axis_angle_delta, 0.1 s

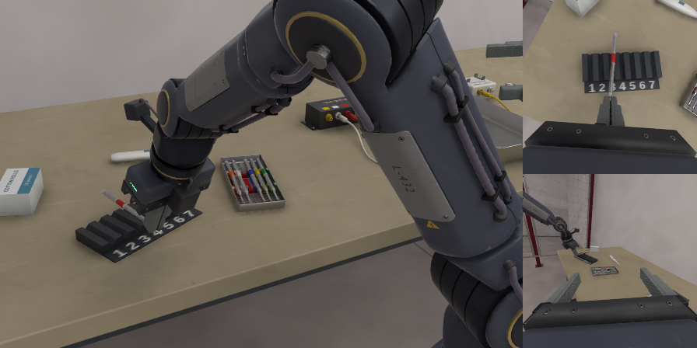R 382 -57 1091, 50 85 -13, 85 -46 25, 110. L 422 478 905, 41 17 -90, 38 -93 -1, 1. Camera -274 605 1349, 82 -34 -46, -37 -93 3

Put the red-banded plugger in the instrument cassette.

right position: 0.0 0.0 0.0; rotation: 0.70 -0.72 0.06 0.1
left position: 2.5 -5.1 0.2; rotation: -0.02 0.09 -1.00 8.0; gripper: 0.0
